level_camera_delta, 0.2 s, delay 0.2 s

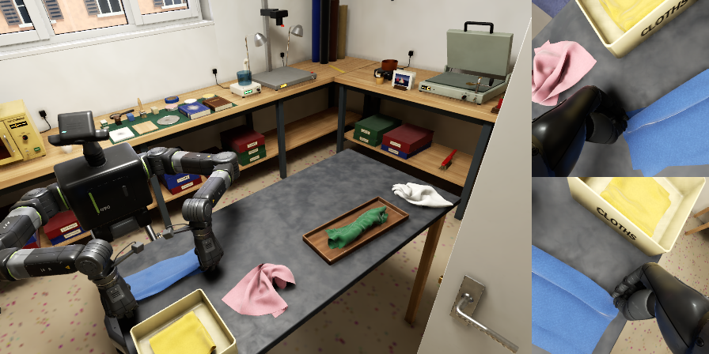R -469 798 592, -25 86 44, 51 51 -70, 0, tips 16 46 122, 23 55 126, 4 54 125, -13 48 122, -27 50 110. L -275 799 731, -34 86 37, -51 -50 70, 0, tips 15 -46 122, 22 -55 126, 4 -52 125, -12 -48 122, -28 -49 109. Base. Camera 823, -4 54 84, 100 8 0

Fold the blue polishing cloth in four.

R504500495500503500500t504526485i496480490m500491496r500500500l500500500 L508500488500503500500t504473485i498521490m501507496r500500500l500500500 B500500500
